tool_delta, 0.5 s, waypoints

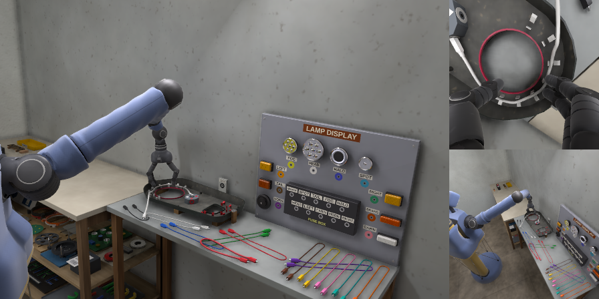R -285 754 1965, 8 100 0, -99 8 7, 79, tips 0 -51 176, 15 50 178, -15 50 179. Base. Camera 832, 1 28 96, 100 -4 0

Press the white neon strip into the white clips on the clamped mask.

R504500506497497507500t500500500i500499500m500500499 B500500500
